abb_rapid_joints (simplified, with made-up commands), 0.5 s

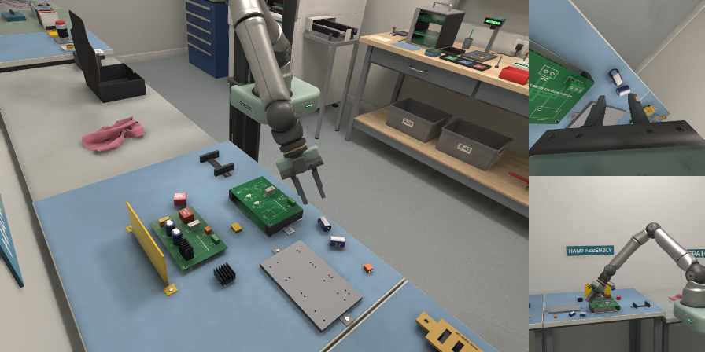R joints 68 48 39 104 8 10 -13, 575 -305 941, 61 7 -79, 50 74 45, 37. Torso joints 580. Base. Camera 989 -850 1485, -60 54 -59, 62 78 7
MoveAbsJ [67.5,48.1,38.6,104.5,7.7,9.7,-12.7], v10, fine, tool0;
g_MoveTo 37.4;
Set_torso [580.0];
Set_base [0.0,0.0,0.0];

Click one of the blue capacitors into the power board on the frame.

MoveAbsJ [49.3,49.0,24.1,114.6,3.7,-29.0,-24.4], v150, fine, tool0;
Set_base [0.2,-0.1,0.0];
